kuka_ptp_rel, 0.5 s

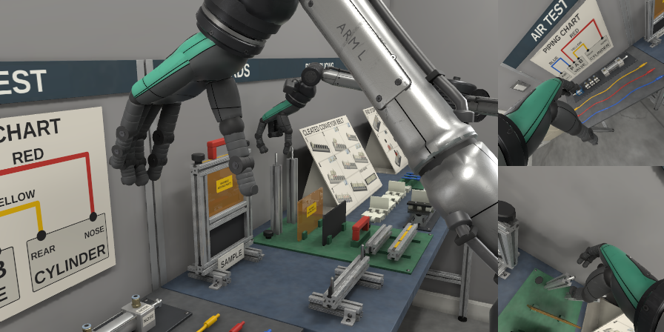R joints 96 36 -78 53 73 -67 17, 702 -293 236, -1 0 -100, 100 1 -1, 51, tips 15 14 124, 24 80 125, 6 80 125, -10 40 66, -21 39 60. L joints 10 78 40 110 83 -102 12, 380 459 360, 0 0 -100, -100 0 0, 96, tips 15 12 123, 21 -106 124, 4 -106 125, -13 -107 122, -28 -104 102. Torso joints 296. Base. Camera 105 806 465, 51 -83 -21, -85 -52 -2

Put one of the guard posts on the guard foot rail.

R: PTP_REL {A1 -0.98, A2 1.47, A3 -2.40, A4 2.64, A5 -0.36, A6 2.47, A7 3.02}
R: GRIP(41.0)
R: SET_thumb({thumb_x -0.2, thumb_y 6.1, thumb_z -0.1})
R: SET_index({index_x -0.2, index_y -4.7, index_z -0.2})
R: SET_middle({middle_x 0.0, middle_y -5.5, middle_z 0.0})
L: PTP_REL {A1 -0.02, A2 -0.01, A3 -0.03, A4 0.09, A5 -0.02, A6 0.02, A7 0.06}
